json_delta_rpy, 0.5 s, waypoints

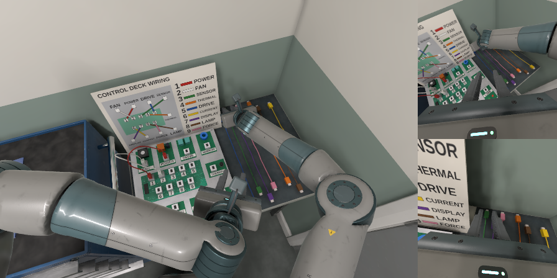R 902 -295 53, 74 21 -64, 27 -96 0, 26. L 525 -272 258, 69 -20 -70, -28 -96 0, 35. Base. Camera 335 -225 805, 49 2 -87, -4 -100 -5

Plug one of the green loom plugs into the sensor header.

{"right": {"position": {"x": 21.1, "y": 5.7, "z": -34.7}, "rotation": {"roll": 0.1, "pitch": 0.0, "yaw": -0.5}, "grip": 0.23}, "left": {"position": {"x": 0.3, "y": 0.0, "z": -0.2}}, "base": {"forward": -0.1, "left": 0.2, "turn_left": 0.0}}
